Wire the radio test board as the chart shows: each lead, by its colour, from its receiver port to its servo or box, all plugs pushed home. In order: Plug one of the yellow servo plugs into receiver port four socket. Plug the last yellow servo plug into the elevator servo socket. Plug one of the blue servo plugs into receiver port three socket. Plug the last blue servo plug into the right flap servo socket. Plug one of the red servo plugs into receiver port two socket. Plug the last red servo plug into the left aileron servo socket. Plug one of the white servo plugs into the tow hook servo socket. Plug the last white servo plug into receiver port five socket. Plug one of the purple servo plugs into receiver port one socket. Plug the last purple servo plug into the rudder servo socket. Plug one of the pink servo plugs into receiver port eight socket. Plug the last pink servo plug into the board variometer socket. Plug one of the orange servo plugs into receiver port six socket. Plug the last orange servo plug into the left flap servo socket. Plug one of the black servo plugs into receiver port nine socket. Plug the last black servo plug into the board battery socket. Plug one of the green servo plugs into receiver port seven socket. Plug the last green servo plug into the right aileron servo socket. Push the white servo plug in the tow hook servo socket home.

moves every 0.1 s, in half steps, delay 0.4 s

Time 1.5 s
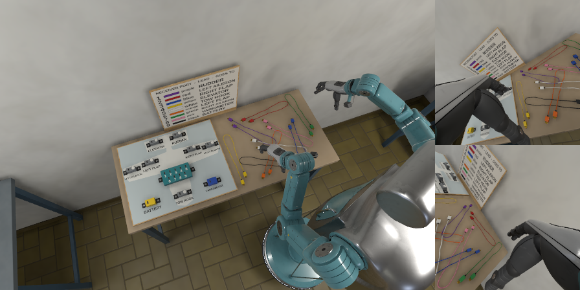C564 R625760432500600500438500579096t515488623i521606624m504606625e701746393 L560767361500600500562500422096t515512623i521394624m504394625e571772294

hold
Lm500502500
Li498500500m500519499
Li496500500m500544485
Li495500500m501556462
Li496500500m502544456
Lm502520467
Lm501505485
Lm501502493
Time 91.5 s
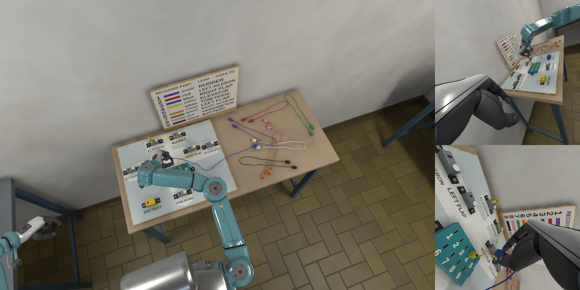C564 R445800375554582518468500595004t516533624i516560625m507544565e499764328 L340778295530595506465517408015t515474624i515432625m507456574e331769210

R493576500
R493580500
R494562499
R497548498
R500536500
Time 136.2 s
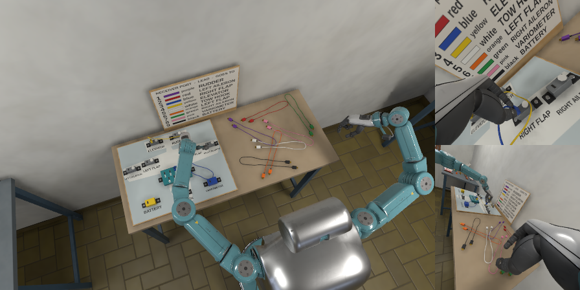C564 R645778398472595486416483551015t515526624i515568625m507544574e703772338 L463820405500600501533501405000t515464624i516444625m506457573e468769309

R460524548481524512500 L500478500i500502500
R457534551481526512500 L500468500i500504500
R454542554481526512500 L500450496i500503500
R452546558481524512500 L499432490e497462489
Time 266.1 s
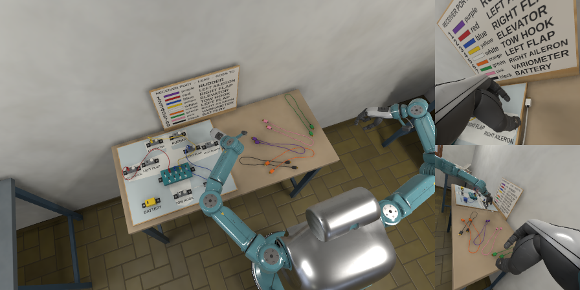C564 R667778408472595486415482550015t515526624i515568625m506544574e726770347 L501820417503596530578516440025t515481624i515425626m507456574e494779318

L483492494478528505500
L483490494480530506500
L483490494481528507500
L489494495488518504500
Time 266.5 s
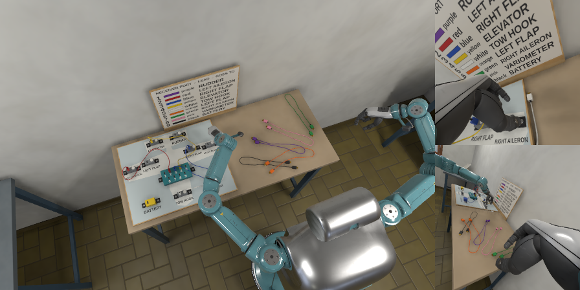C564 R667778408472595486415482550015t515526624i515568625m506544574e726770347 L498819416503599514563509423025t515481624i515425626m507456574e494776318

hold
L500500500
hold
B501500500
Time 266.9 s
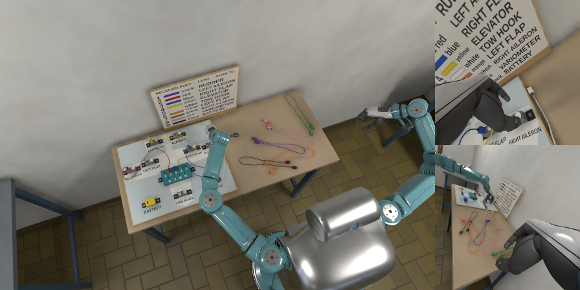C564 R667778408472595486415482550015t515526624i515568625m506544574e726770347 L495817414500600501548501412025t515481624i515425626m507456574e495774319

B508495500
B520486500
B531477500
B535474500
B531477500
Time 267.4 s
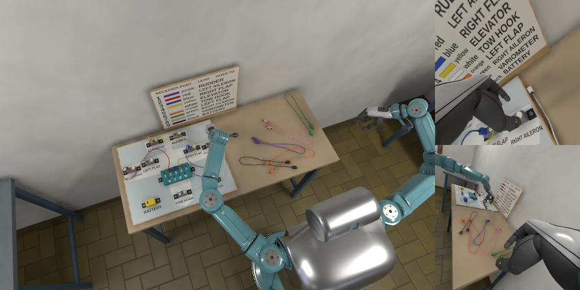C564 R667778408472595486415482550015t515526624i515568625m506544574e726770347 L495817414500600500547500412025t515481624i515425626m507456574e495773320

B519486500
hold
hold
hold
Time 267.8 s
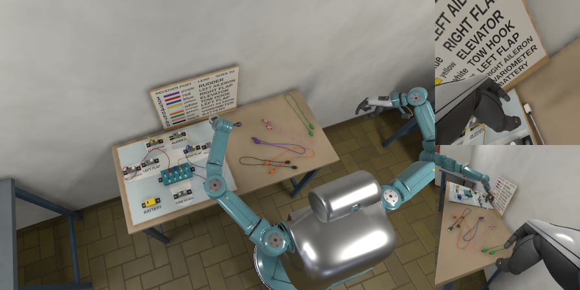C564 R672779426472595486415483550015t515526624i515568625m506544574e732770365 L500817432500600500547500412025t515481624i515425626m507456574e501773338

hold
hold
hold
hold
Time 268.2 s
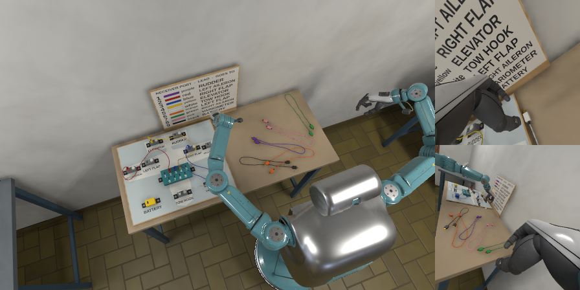C564 R672778427472595486415482550015t515526624i515568625m506544574e732770366 L500816433500600500547500412025t515481624i515425626m507456574e501773339

hold
L501530503
L501558506
L501564506
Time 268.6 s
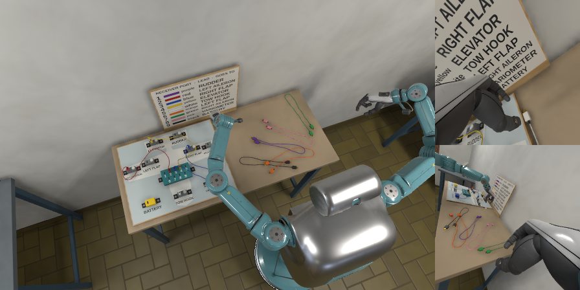C564 R672778427472595486415482550015t515526624i515568625m506544574e732770366 L500817433500600500547500412025t515481624i515425626m507456574e501773339

L502548504
L502528501
hold
hold
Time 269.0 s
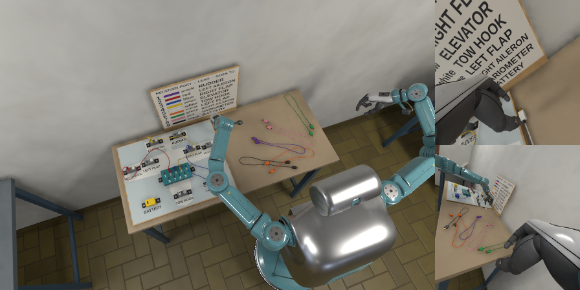C564 R672778427472595486415483550015t515526624i515568625m506544574e732770366 L501826434500600500547500412025t515481624i515425626m507456574e502778340

hold
hold
L500508500
L501516498
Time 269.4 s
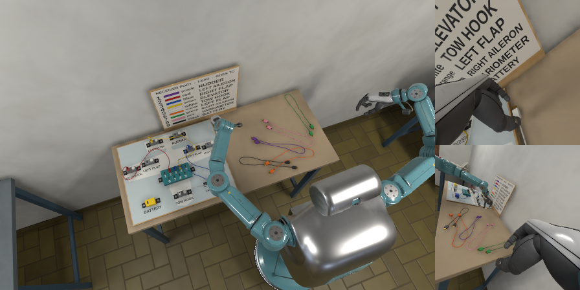C564 R672778427472595486415482550015t515526624i515568625m506544574e732770366 L501830435500600500547500412025t515481624i515425626m507456574e502780340

L501520498
L500520500
L500518500
L500514500
L500508500
hold
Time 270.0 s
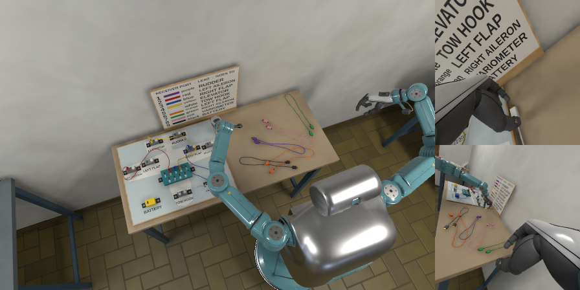C564 R672778427472595486415482550015t515526624i515568625m506544574e732770366 L501833434500600500547500412025t515481624i515425626m507456574e502781340

hold
Lt500494500i500505500
hold
Lt500494500i500506500
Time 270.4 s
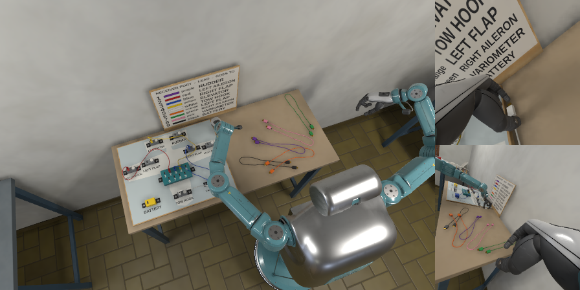C564 R672778427472595486415482550015t515526624i515568625m506544574e732770366 L501835434500600501547500412025t515481624i515425626m507456574e503782340

Lt500495500i500506500
Lt500495500i500506500
Li500507500
Lt500499499i500503499
Lt501496499i501507498m500500499
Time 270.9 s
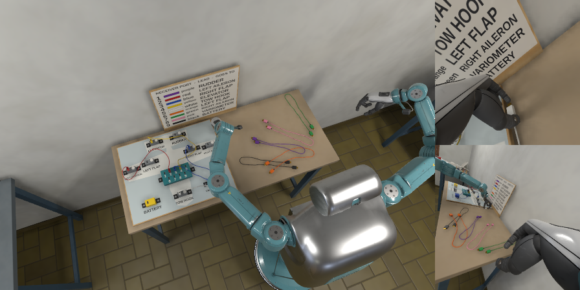C564 R672778427472595486415482550015t515526624i515568625m506544574e732770366 L501835434500600501547501412018t515476625i515429626m507456574e503782340

Lt501491498i502510497m500500497
Lt501489497i502512497
Lm500500497
Lm500500497
Lm500500497
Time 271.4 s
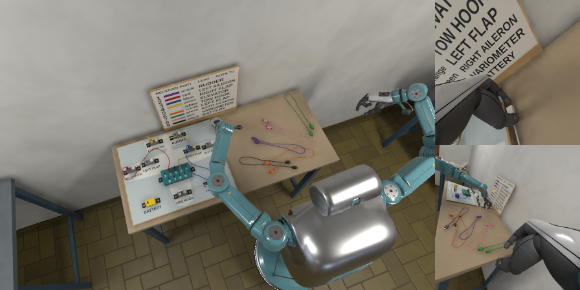C564 R672778427472595486415482550015t515526624i515568625m506544574e732770366 L501835435500600501547501412015t515474624i515432625m507456574e503782340

Lm500500497
hold
Lm500500497
hold
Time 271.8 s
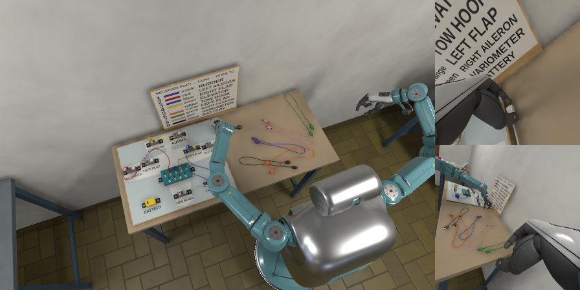C564 R672778427472595486415482550015t515526624i515568625m506544574e732770366 L501835434500600501547501412013t515472624i516433625m507456570e503782340

L503504499497504501500
L510502499497510501500m500500497
L516502501500516500500t500494499i500508498
L519502500501518498500
L519502500500518500500i501508498m500500501
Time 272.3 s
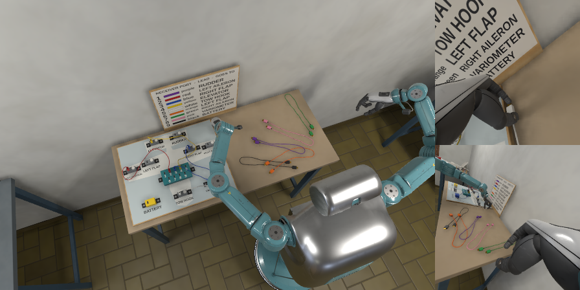C564 R672778427472595486415482550015t515526624i515568625m506544574e732770366 L501835434500600500546500411012t515472624i516433625m507456566e503782340

L518502502500518500500t501492498i502509498m500500501
L520502503498518499500t501491498i502510498m500499500
L521502501498518499500e500494500
L516502501500514500500
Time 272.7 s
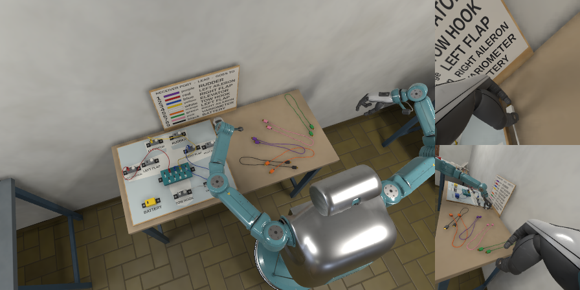C564 R672778427472595486415482550015t515526624i515568625m506544574e732770366 L504835434499600500535500406013t515472624i515433625m507456564e502783339

hold
hold
hold
Lt501492499i501509498
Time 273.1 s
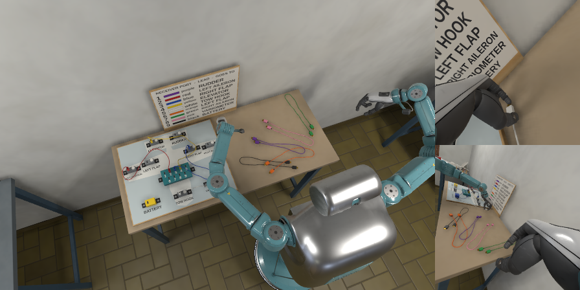C564 R672778427472595486415482550015t515526624i515568625m506544574e732770366 L508835435499600500523500403013t515472624i515434625m507455564e502782339

L500502500t501499500i500502499m500500502
Lt501506500i500494500m500501507
Lt501509500i500491500m499501509
Lt500509500i500491500
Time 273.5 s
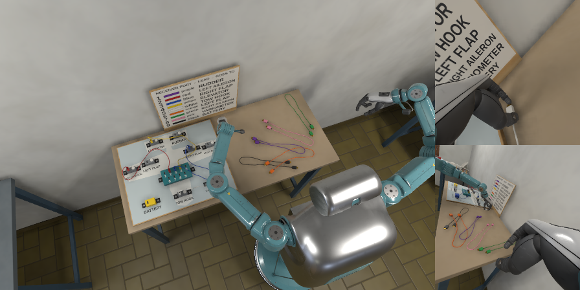C564 R672778427472595486415482550015t515526624i515568625m506544574e732770366 L508835435500600500523500403013t515472624i515434625m507455564e502782339

Lt500505500i500493500m500501504
Li500496500m500500502
hold
hold
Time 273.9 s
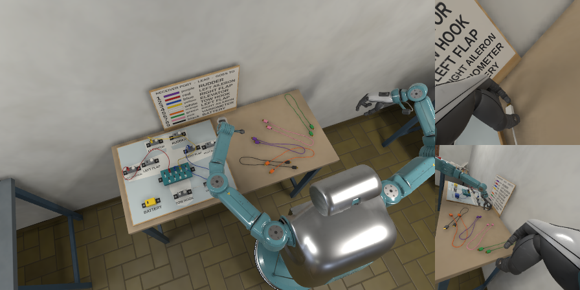C564 R672778427472595486415482550015t515526624i515568625m506544574e732770366 L509835435500600500523500403023t515480624i515427625m506456572e502782339

hold
L500494500i500501500
L500484500i500502500
L500476500
L500474500
L500480500
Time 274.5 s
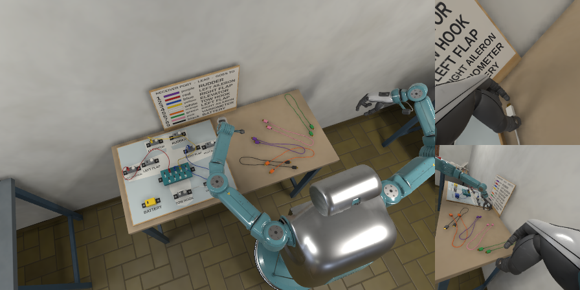C564 R672778427472595486415482550015t515526624i515568625m506544574e732770366 L508835435500600500523500403027t515481624i515423625m506456574e502782339

hold
hold
hold
L499482497506488494500t500496500i500504500
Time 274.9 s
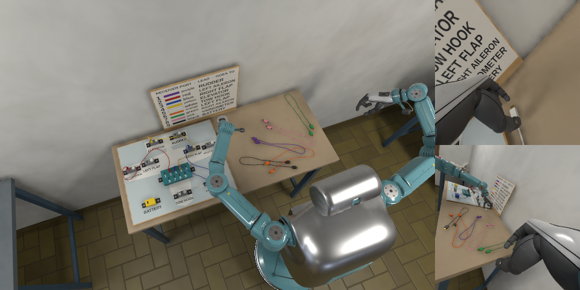C564 R672778427472595486415482550015t515526624i515568625m506544574e732770366 L508830435500600500523500403026t515481624i515425625m506456574e501780339

L498464492512474491500
L499460487515468491500t500496500i500504500
L501470484514468490500t500497500i500504500
L501478484514468490500t500497500i500504500
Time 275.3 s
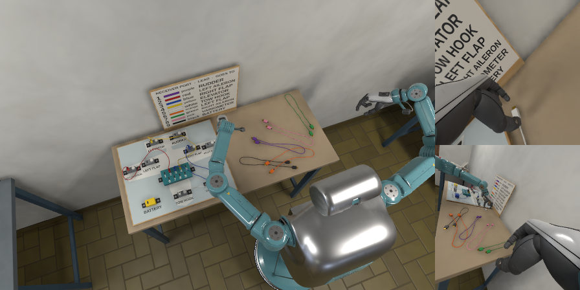C564 R672778427472595486415482550015t515526624i515568625m506544574e732770366 L509829435500600500524500403026t515481624i515425625m506456574e501780338

L499482483514468490500t500500501i500501500
L500486481514468490500t500497500i500503500
L502488482515468491500t500499500i500501500e487498483
L501490484515468491500t500497500i500502500
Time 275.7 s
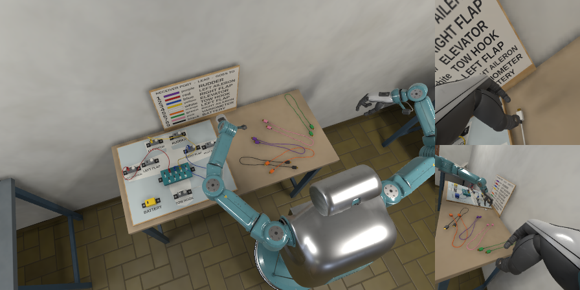C564 R672778427472595486415482550015t515526624i515568625m506544574e732770366 L508821432506599512546508411019t515477624i516430625m506456574e496778333

L502492482514468490500t500494499i500506499m500500498
L500496481514468490500t500499500i500501500m500500501
L502496482514468490500i499499500m500500501
L502498482514468490500
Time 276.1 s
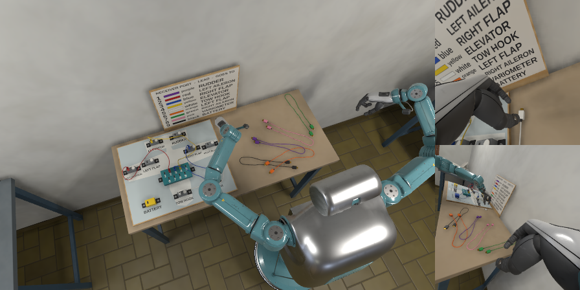C564 R672778427472595486415482550015t515526624i515568625m506544574e732770366 L509818429509596525566513426016t516475624i516432625m506456574e493779330

L502502482514468490500
L502504482515468491500
L502506485515468491500
L502508485514468490500e504510505
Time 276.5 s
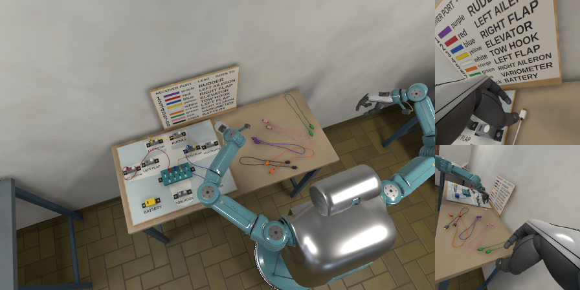C564 R672778427472595486415482550015t515526624i515568625m506544574e732770366 L509817425510593537583513445013t515473624i515433625m506456574e492781328

L504510486514468490500
L503512488514468490500
L502518489514468490500
L501524491514468490500
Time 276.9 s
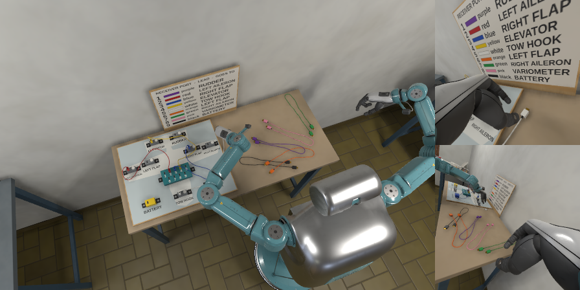C564 R672778427472595486415482550015t515526624i515568625m506544574e732770366 L509818422506587549594511468014t515474624i515432625m506456574e493784328

L503530495514470492500
L502540501511474493500
L499544506509482494500e518522513
L500530504504490498500
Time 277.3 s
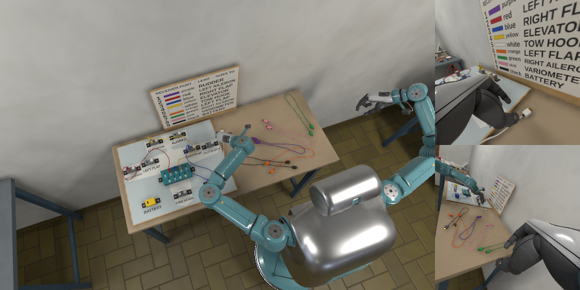C564 R672778427472595486415482550015t515526624i515568625m506544574e732770366 L509820420500581558600505493014t515474624i515432625m506456574e495789330

hold
L502502501500500500500
hold
hold
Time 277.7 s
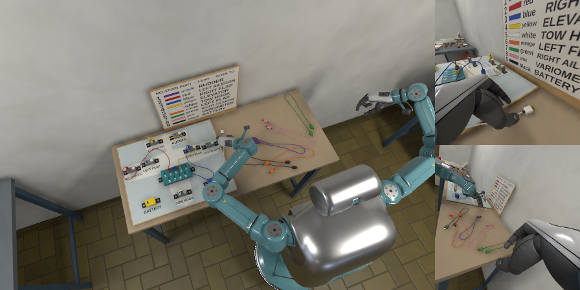C564 R672778427472595486415482550015t515526624i515568625m506544574e732770366 L509828420494577564600500510014t515474624i515432625m506456574e498793332

hold
L497504520
L497508538
L497512543
L497516536500502500500
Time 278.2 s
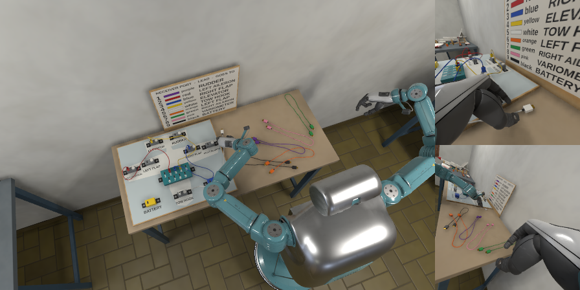C564 R672778427472595486415482550015t515526624i515568625m506544574e732770366 L509829421493577564599500510014t515474624i515432625m506456574e498794332

L499520525
L499522516
L499522509
L500518504
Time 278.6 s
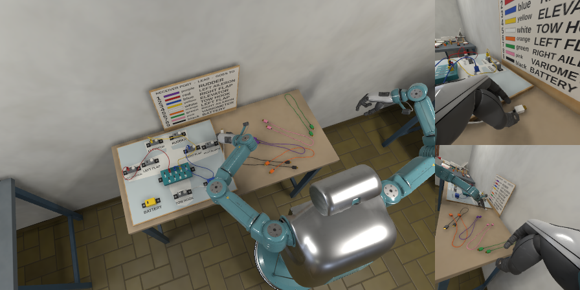C564 R673778427472595486415483550015t515526624i515568625m506544574e732770366 L508832429494577564600500510014t515474624i515432625m506456574e503795337

L501510503
Lt499501500
hold
Lt498501500
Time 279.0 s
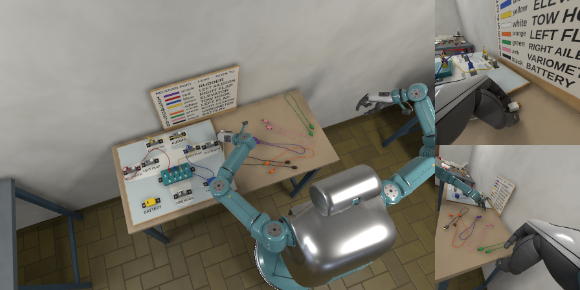C564 R672778427472595486415482550015t515526624i515568625m506544574e732770366 L508835431494577564600500510014t516473624i515432625m506456574e505796338

hold
hold
Lt499496500i500504500
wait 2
Lt499496500i500505500
Lt499496500i500505500
Li500505500
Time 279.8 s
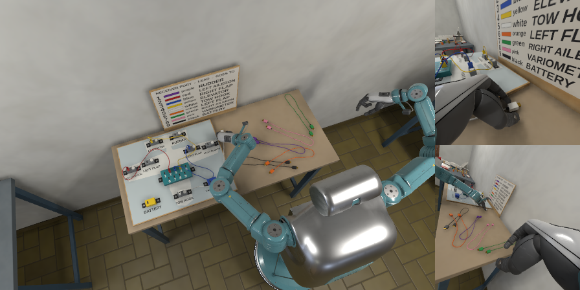C564 R673778427472595486415482550015t515526624i515568625m506544574e732770366 L508835431494576564600500510012t516472624i515433625m506456574e505796338

Lt499496500i500507500
Lt499496500i501507500
Lt499496500i501508499
Lt500498499i501506498
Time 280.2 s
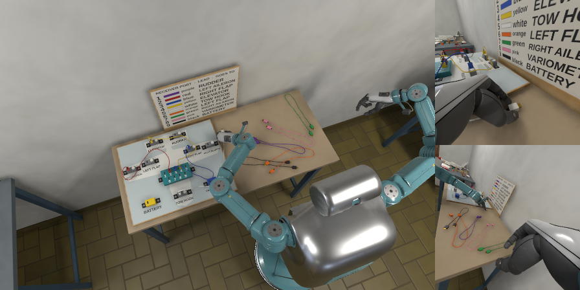C564 R672778427472595486415482550015t515526624i515568625m506544574e732770366 L508835431493576564600501510007t516468624i515436626m506456574e505796338

Lt500493498i501510497m500500498
Lt500489496i502515495m500500497
Lt500487496i502516495
Lm500500497
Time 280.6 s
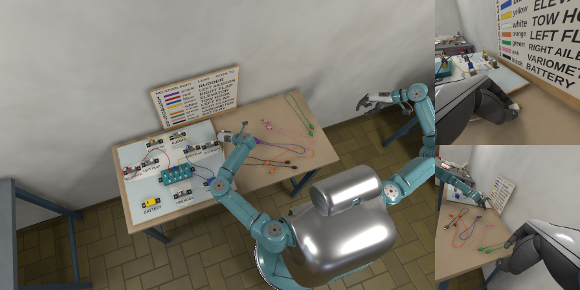C564 R673778427472595486415482550015t515526624i515568625m506544574e732770366 L508835431493576564600500510004t516466625i516439626m506456574e505796338

Lm500500497
Lm500500497
hold
Lm500500497
hold
L501498498e497490501
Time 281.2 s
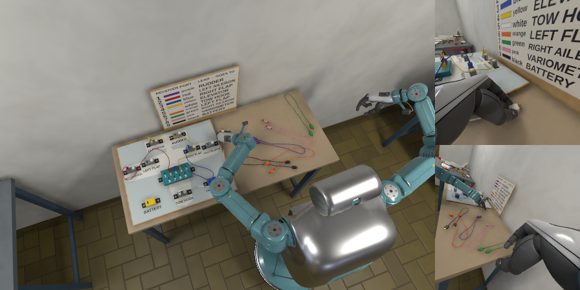C564 R673778427472595486415482550015t515526624i515568625m506544574e732770366 L508835431494576564600500510003t516466624i516440626m506456570e505796338

L499478497m500500497
L493450493496502502500t501489497i502513496
L488428485490506505500t501493498i501509497m500500497
L480426478482512510500t501494498i501507498m500499498
L475432475477518514500m500499500e473450486
L470444472473518516500m500500501
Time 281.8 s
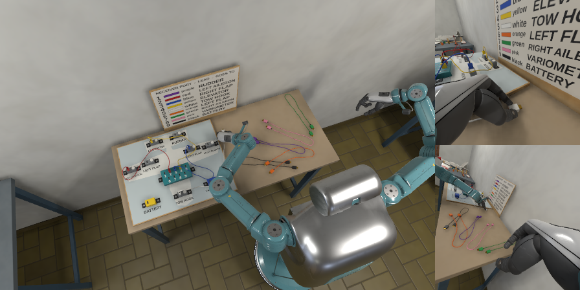C564 R672778428472595486415482550015t515526624i515568625m506544574e732770366 L508832431494577564600500509003t516466624i516440626m506456566e504793338

L470452472472520518500
L471462470472520518500
L470466469473520516500
L470470469473518516500
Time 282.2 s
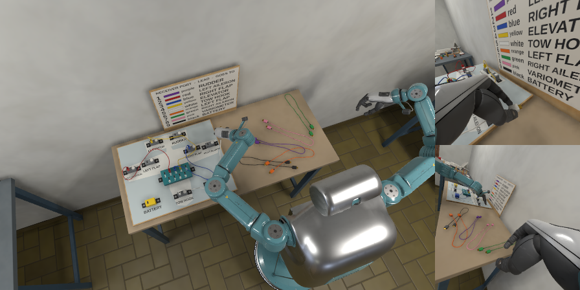C564 R672778427472595486415482550015t515526624i515568625m506544574e732769366 L503817426493584553600510499004t516467624i516440626m506455564e498784335

L471474470472518518500
L471478470472520518500
L470482469472520515500
L471484468472520515500
